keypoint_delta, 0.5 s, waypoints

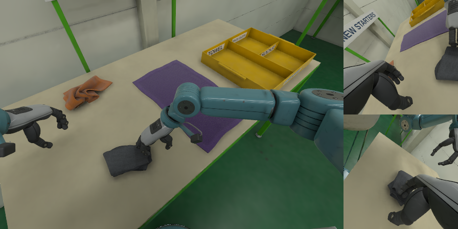R -48 501 248, 6 100 2, -98 7 -21, 52, tips 15 13 124, 21 80 126, 4 80 125. L -328 401 243, 0 100 0, -22 0 -98, 46, tips 15 -16 124, 21 -77 125, 4 -77 125. Base. Head -5 52. Camera 554, 0 79 62, 100 0 0

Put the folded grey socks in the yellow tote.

R480485502453514488446482486t500500500i500500500 L501500500500501504498501496t500500500i500500500m500500500 B500500500 E501500
